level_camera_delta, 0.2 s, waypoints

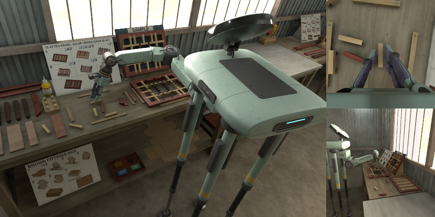R -312 814 1050, -33 91 -26, -62 0 79, 22. Base. Camera 861, 7 63 77, 99 -11 0

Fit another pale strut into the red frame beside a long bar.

R500513500 B500500500
